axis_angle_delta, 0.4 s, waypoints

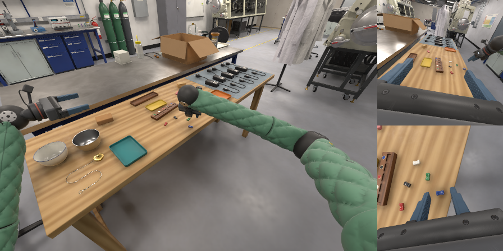R 824 -32 107, 53 -13 -84, -31 -95 -6, 42. L 726 451 251, 71 -69 -10, -70 -71 -4, 110. Camera 148 2 589, 77 -1 -64, -2 -100 0

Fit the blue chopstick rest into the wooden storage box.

right position: 1.5 1.3 -5.9; rotation: -0.14 0.78 -0.62 7.8
left position: 0.0 0.0 0.0; rotation: 0.60 -0.80 -0.06 0.1
